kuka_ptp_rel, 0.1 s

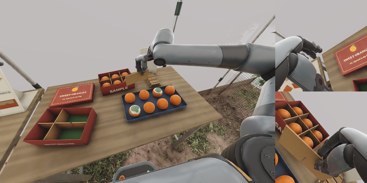R joints 86 80 -76 124 78 -55 43, 574 -132 183, 0 -1 -100, 89 46 0, 0, tips 17 40 124, 24 57 124, 6 55 124, -13 51 121. L joints 66 126 -47 104 -69 70 -164, 460 411 339, 1 0 -100, -98 -17 -1, 96, tips 17 13 122, 29 -106 123, 6 -107 125, -18 -107 121. Torso joints 600. Base. Head -12 47. Camera 128 -16 505, 67 -14 -73, -20 -98 0

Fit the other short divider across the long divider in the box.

R: PTP_REL {A1 0.62, A2 -2.56, A3 0.45, A4 0.50, A5 -0.31, A6 -0.97, A7 1.22}
L: PTP_REL {A1 -0.01, A2 0.00, A3 -0.05, A4 -0.04, A5 0.02, A6 -0.03, A7 -0.05}
